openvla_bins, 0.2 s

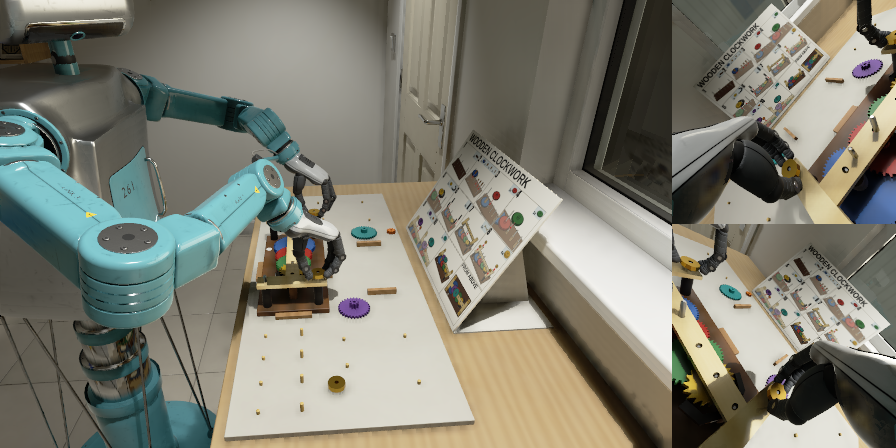R -34 88 861, 1 89 45, 93 -17 32, 19, tips 14 29 124, 24 64 125, 6 62 125. L -54 -35 1102, 1 89 45, -99 -4 11, 25, tips 15 -26 124, 24 -66 125, 7 -67 125. Base. Camera 564, -1 -89 -45

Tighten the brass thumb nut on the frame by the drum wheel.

128 128 128 129 183 156 11 128 128 128 128 128 128 128 128 128 128 128 128 128 143 135 46 128 126 128 128 131 128 128 131 128 128 128 128
